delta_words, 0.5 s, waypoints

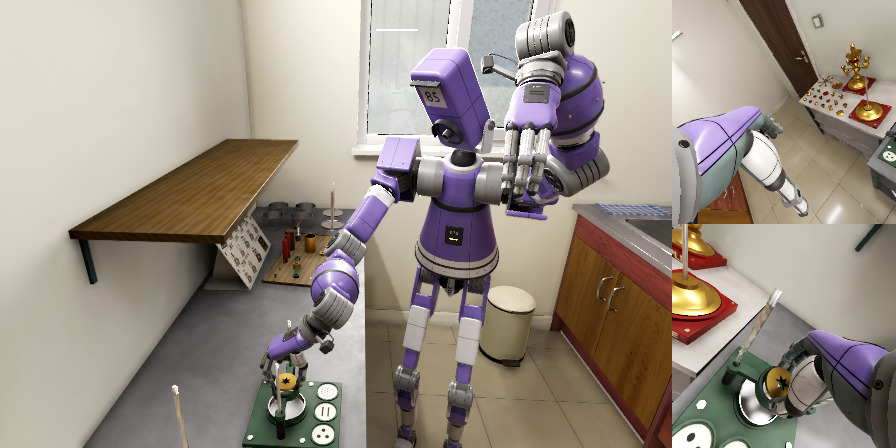R -113 681 711, -2 100 0, -100 -2 10, 44, tips 15 16 124, 24 75 125, 6 75 125, -10 43 56. L 272 163 595, 0 100 0, 39 0 92, 96, tips 15 12 123, 21 -106 124, 4 -106 125, -13 -107 122. Base. Camera 783, 0 38 93, 100 0 0

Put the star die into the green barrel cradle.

R up 1 open 6t500497500i500503500m500503500r500500500 L right 0 B500500500
